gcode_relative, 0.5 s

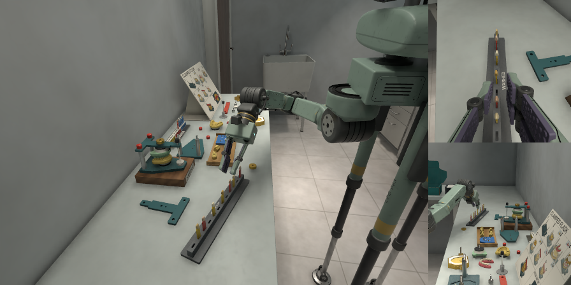R 554 156 115, 18 73 -66, 97 -24 1, 20. Base. Camera 427 691 503, 26 -84 -48, -96 -27 -5

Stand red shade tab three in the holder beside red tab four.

G91 G1 X-3.9 Y2.4 Z-6.9 A0.0 B0.1 C0.9 S20.3
